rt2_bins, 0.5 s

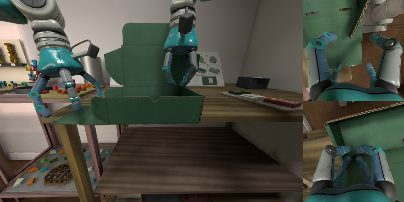R 455 -73 90, -3 1 -100, 83 56 -2, 22, tips 0 -18 122, 17 0 122, 0 17 122, -17 0 122. L 409 187 40, -12 -23 -97, -76 -61 24, 90, tips 0 51 123, 52 0 123, 0 -52 123, -53 0 123. Base. Head 0 17. Camera 171 0 124, 96 0 -30, 0 -100 0

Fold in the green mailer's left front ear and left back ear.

0 132 135 89 126 125 167 203 128 123 130 135 128 131 128 135 131 121 128 131 122 128 124 137 144 146 104 128 126 128 124 128 128 128 135 128 135 128 128 128 128 128 128 128
